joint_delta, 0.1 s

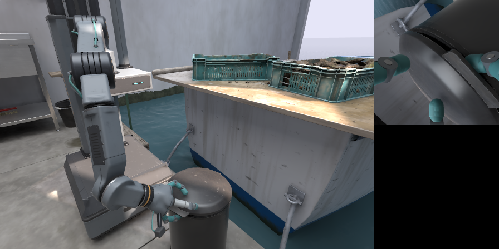R joints 17 101 54 50 69 68, 625 41 386, 17 78 -60, -89 -13 -43, 64, tips 0 -40 141, 35 20 141, -34 20 141. Torso joints 350. Camera 994 -241 880, -72 56 -41, 62 78 -2

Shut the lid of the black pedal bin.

R505545434489527526499t500500500i500499500m500500500
